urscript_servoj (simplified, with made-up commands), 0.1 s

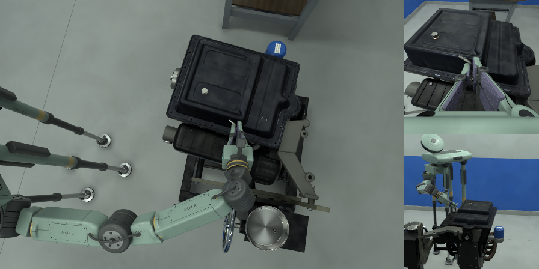R joints -45 94 -65 36 -61 79 -59, 402 733 1026, -64 51 -58, 63 78 -1, 4. Torso joints 617. Camera 476 552 1885, -14 9 -99, 56 83 0
servoj([-0.7792, 1.6329, -1.1389, 0.6315, -1.0608, 1.3847, -1.0345])
rq_move(247)
set_torso([0.617])

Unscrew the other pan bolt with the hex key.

servoj([-0.6528, 1.6109, -1.1801, 0.9099, -1.1239, 1.2017, -0.7840])
rq_move(255)
